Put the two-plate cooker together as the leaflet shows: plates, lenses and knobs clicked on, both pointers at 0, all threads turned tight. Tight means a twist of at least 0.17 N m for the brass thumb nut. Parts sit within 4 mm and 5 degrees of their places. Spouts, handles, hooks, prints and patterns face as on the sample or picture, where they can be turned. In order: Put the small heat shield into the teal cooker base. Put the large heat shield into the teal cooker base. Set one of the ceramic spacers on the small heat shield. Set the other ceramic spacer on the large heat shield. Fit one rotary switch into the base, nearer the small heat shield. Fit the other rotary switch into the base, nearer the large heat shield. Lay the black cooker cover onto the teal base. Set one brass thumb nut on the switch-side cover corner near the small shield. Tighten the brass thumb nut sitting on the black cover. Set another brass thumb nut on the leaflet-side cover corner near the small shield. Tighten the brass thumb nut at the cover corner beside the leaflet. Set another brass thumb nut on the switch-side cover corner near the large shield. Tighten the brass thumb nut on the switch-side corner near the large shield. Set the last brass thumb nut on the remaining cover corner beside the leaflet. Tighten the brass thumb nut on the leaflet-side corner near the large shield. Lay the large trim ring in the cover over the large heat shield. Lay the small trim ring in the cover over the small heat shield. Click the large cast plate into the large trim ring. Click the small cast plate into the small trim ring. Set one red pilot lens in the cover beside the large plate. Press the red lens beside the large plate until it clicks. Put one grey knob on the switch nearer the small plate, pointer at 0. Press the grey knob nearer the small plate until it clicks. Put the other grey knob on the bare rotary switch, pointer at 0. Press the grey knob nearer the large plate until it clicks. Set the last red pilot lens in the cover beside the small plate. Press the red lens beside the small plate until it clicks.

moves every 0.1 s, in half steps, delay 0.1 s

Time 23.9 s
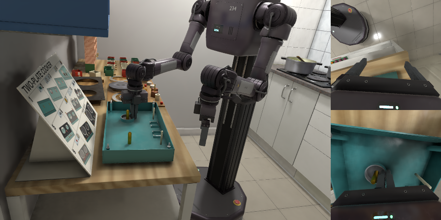C524 R476625495500600500593500537008e531567568 L545605432500600500483500402110e607575494

hold
hold
R500498502
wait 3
R501480504
R501458504
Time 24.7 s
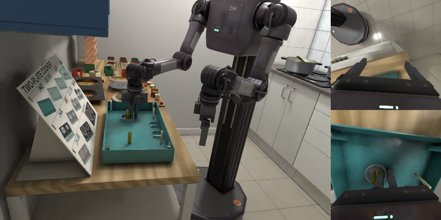C524 R476624496500600500593500537011e531567568 L545605432500600500483500402110e607575494

R502438502
R502430502
R500440502
R500458502
R500478502
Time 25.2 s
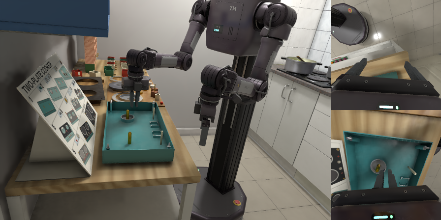C524 R476609495500600500593500537011e531567567 L545605432499600500483500402110e607575494

R501492504
hold
hold
hold
B501505501
B503514504
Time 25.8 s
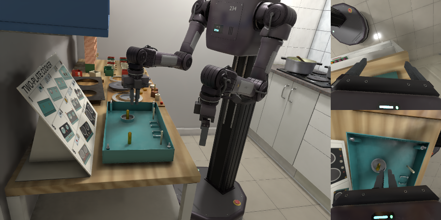C524 R477607495500600500593500537011e531567567 L545605432500600500483500402110e607575494

B505525506
R505498493500500502500 L507502493502500500500 B507535508
B509543511
B511549513
B511553513
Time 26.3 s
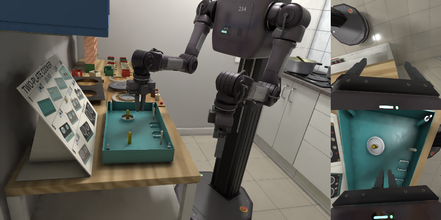C524 R486607475500600500592500540011e537567551 L556605413500600500486500401110e614575480

B511555513
L501498504 B511557514
R503498504 B512556515
B511554514
B510549512
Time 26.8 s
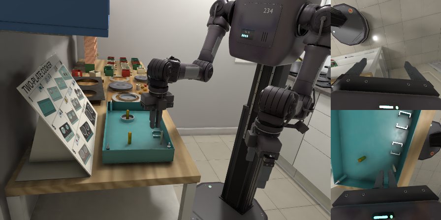C524 R504607440500600500589500545011e551567519 L577605382500600500491500400110e631575452

B509543511
B508535509
B505526507
B503517504
B502507502
